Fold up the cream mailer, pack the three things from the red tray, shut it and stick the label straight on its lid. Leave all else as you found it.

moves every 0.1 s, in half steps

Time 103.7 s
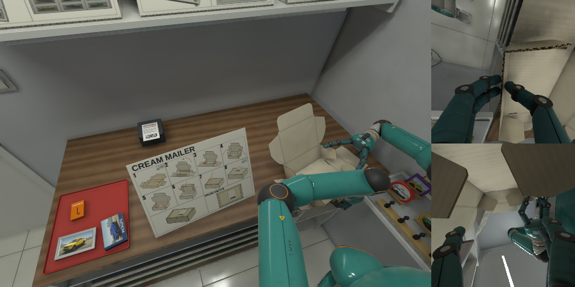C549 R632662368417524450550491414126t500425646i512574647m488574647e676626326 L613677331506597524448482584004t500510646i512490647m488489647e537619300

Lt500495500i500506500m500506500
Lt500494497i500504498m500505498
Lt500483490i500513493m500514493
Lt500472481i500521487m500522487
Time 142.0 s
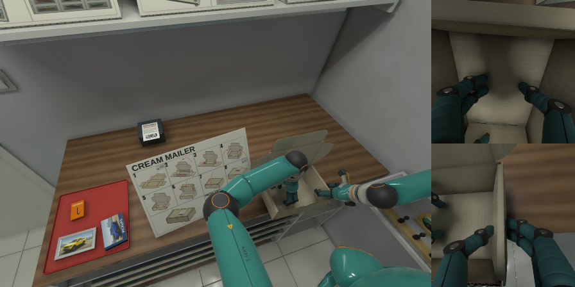C549 R610682342480583553596505528016t500478645i512511645m488511645e693611318 L569686339510599501473501596051t500535645i512466646m488467647e502623296

Rt500526488i500485493m500483492
hold
Rt500527487i500483492m500481491
R501494504i500482492m500481491 Li500497503
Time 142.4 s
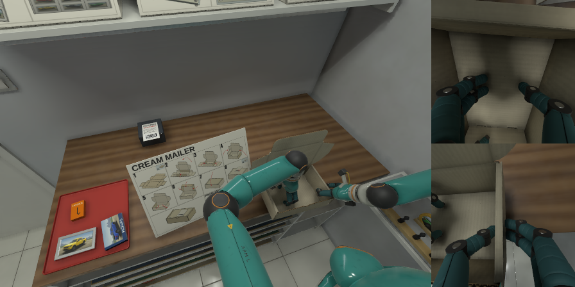C549 R611682342481583553596505528005t500486642i512508644m488508645e693611318 L569686339510599501473501596051t500535645i512466646m488467647e502623296

Rt500524488i500482491m500480490
Rt500517492i500484493m500482492
Rt500514494i500486494m500484493
Li500497502
R498500500t500518491i500484492m500482491
R498506500t500521489i500482491m500480489
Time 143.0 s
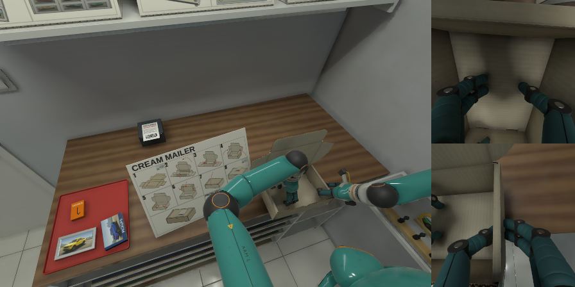C549 R611682342480583553596505528004t500486643i512507644m488507645e693611318 L569686339510599501473502596051t500535645i512466646m488467647e502623296

R498510500t500524487i500480489m500478488
R498512500
R498518500
R500524500
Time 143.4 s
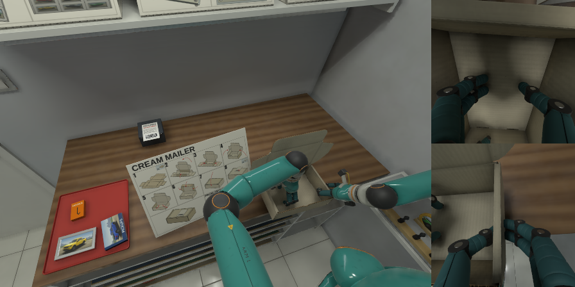C549 R611683342480582554596505528003t500487643i512507644m488507645e693612318 L569686339510599502473501596050t500535645i512467646m488467647e502623296

R500528500
R500534500t500524486i500481490m500480489
R500536500
R500536500
